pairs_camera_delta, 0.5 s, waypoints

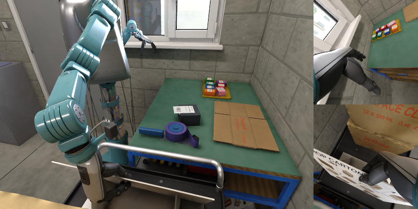R -79 199 433, 56 36 75, -20 93 -30, 2, tips 15 32 125, 21 48 124, 2 50 124. L -67 -394 1318, 3 87 49, -92 21 -32, 96, tips 15 12 123, 21 -106 124, 4 -106 125. Base. Camera 1409, -3 -87 -49

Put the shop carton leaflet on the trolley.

R: position x=-1 y=+1 z=+1 rotation rx=+0.1 ry=+0.0 rz=+0.2 grip=+37 thumb thumb_x=+1 thumb_y=-18 thumb_z=-1 index index_x=+0 index_y=+26 index_z=+1 middle middle_x=+0 middle_y=+21 middle_z=+1 | L: position x=+0 y=+0 z=+0 | base forward=+0 left=+0 turn_left=+0.0
